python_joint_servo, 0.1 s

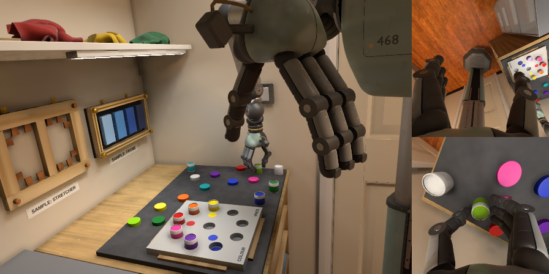R joints 20 104 -132 103 21 2 97, -75 -601 912, 0 1 -100, 96 -28 0, 36, tips 0 -27 144, 23 26 146, 0 27 146, -23 26 146. L joints 125 6 -110 96 -70 33 -90, 485 -24 1263, 0 0 -100, 0 -100 0, 126, tips 0 76 145, 23 -74 147, 0 -74 147, -23 -74 147. Torso joints 920. Base. Camera 724 175 1357, -56 -79 -27, -80 60 -9
right.servo_j([0.346, 1.811, -2.305, 1.790, 0.368, 0.029, 1.687])
right.gripper.move(0.036)
right.move_thumb(0.000, -0.027, 0.144)
right.move_index(0.023, 0.026, 0.146)
right.move_middle(0.000, 0.027, 0.146)
right.move_ring(-0.023, 0.026, 0.146)
left.servo_j([2.177, 0.106, -1.917, 1.679, -1.229, 0.570, -1.576])
left.gripper.move(0.126)
left.move_thumb(0.000, 0.076, 0.145)
left.move_index(0.023, -0.074, 0.147)
left.move_middle(0.000, -0.074, 0.147)
left.move_ring(-0.023, -0.074, 0.147)
torso.move(0.920)
base.move(0.000, 0.000, 0.000)

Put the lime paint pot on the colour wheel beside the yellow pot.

right.servo_j([0.298, 1.796, -2.274, 1.785, 0.388, 0.024, 1.702])
right.gripper.move(0.029)
right.move_thumb(0.000, -0.024, 0.145)
right.move_index(0.023, 0.022, 0.147)
right.move_middle(0.000, 0.023, 0.146)
right.move_ring(-0.023, 0.022, 0.147)
left.servo_j([2.175, 0.105, -1.917, 1.678, -1.228, 0.568, -1.575])
torso.move(0.922)
